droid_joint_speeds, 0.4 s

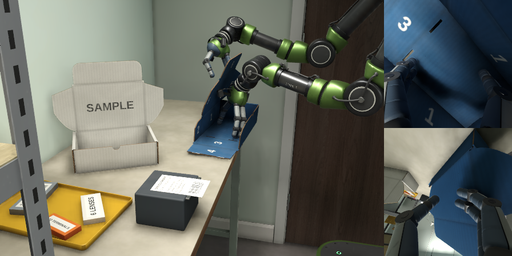R joints 3 30 79 60 -79 156, 657 -72 981, -15 63 -76, -78 -54 -30, 31, tips 0 -25 146, 12 25 146, -12 20 146. L joints -22 12 90 10 -61 141, 596 32 821, 21 17 -96, 60 -80 0, 121, tips 0 70 145, 12 -67 147, -12 -69 146. Torso joints 616. Base. Camera 371 1319 1279, 25 -91 -33, -96 -27 0

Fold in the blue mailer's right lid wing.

[-0.01, 0.10, -0.21, 0.07, 0.01, 0.03, 0.90, 0.000, 0.009, 0.000, 0.000, -0.005, 0.000, 0.000, -0.006, 0.000, 0.00, 0.00, 0.00, 0.00, 0.00, 0.00, 0.18, 0.000, -0.003, 0.001, 0.000, 0.000, 0.000, 0.000, 0.000, 0.000, 0.000, 0.000, 0.000, 0.000]
